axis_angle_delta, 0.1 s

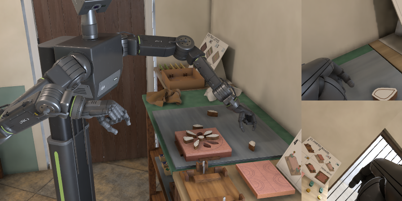R 390 -450 368, 54 20 -82, 77 28 57, 19, tips 12 17 104, 13 62 105, 5 36 62, -8 34 55, -18 33 50. L 680 220 81, 20 -33 -92, -86 -52 -1, 21, tips 13 -16 104, 13 -62 105, 6 -36 62, -8 -34 55, -18 -33 50. Base. Camera 803 -1265 811, -34 86 -38, 93 35 -3

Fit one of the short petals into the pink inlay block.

right position: 0.0 0.0 0.0; gripper: 1.9; thumb: 0.0 0.0 0.0; index: 0.0 0.0 0.0; middle: 0.0 0.0 0.0; little: 0.0 0.0 0.0
left position: 1.6 -2.8 -2.7; gripper: 2.6; thumb: 0.0 0.3 0.0; index: 0.0 -0.3 0.0; middle: 0.0 0.0 0.0; ring: 0.0 0.0 0.0; little: 0.0 0.0 0.0
base: 0.0 0.0 0.0
